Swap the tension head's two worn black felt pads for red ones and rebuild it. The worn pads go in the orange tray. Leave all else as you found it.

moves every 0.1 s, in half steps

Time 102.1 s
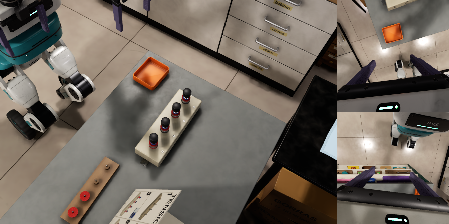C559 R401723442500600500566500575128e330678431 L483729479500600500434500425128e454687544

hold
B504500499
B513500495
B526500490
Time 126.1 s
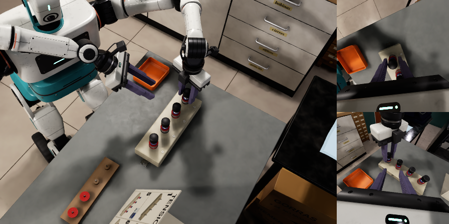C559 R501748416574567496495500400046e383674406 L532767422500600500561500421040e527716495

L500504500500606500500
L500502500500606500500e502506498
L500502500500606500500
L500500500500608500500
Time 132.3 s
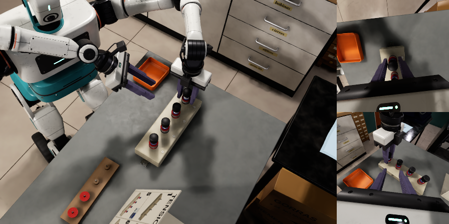C559 R501748416574567496495500400046e383675406 L532769422500600500581500441040e527716496

L500502500500612500500
L500502500500604500500e502506498
L500500500500564500500
L500498500500522500500
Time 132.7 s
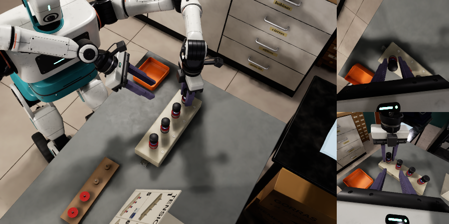C559 R501748416574567496495500400046e383675406 L532770422500600500526500403040e528718496

hold
hold
L500500500500500500460
hold
hold
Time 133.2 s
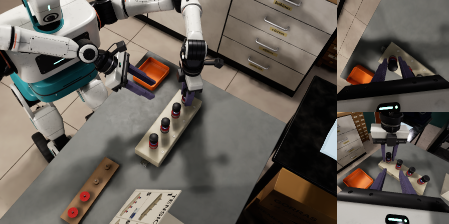C559 R501748416574567496495500400046e383675406 L532770422500600500521500402032e528718496

hold
hold
hold
L500494500
L500490500500492500500
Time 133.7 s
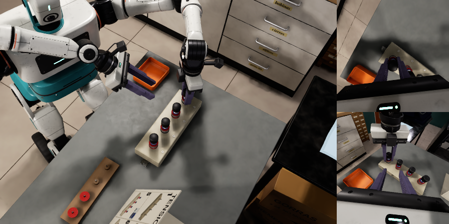C559 R502748416574567496495500400046e383675406 L532770422500600500522500402030e528718496

L500488498500452500500
L500488498500410500500
L500488498500394500500
L500488498500390500500e492478500
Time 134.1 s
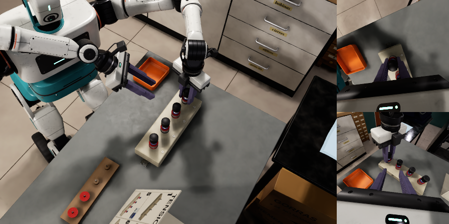C559 R502748416574567496495500400046e383675406 L532769422500600500577500436030e527717496

L500488498500388500500
L500488498500388500500
L500488498500390500500
L500490498500390500500
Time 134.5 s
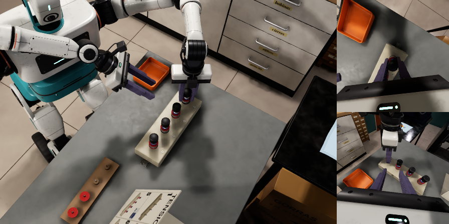C559 R502748416574567496495500400046e383674406 L532769422500600500600500505030e526714496

L500490498500388500500
L500488498500388500500e489478502
L500490498500390500500
L500490498500390498500
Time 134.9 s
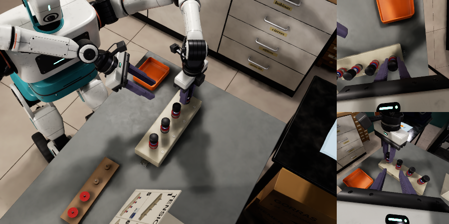C559 R502748416574567496495500400046e383674406 L532769422500600500553500585030e525711496

L500490498500388498500
L500490498500388500500
L500490498500390500500e488476500
L500490498500390498500
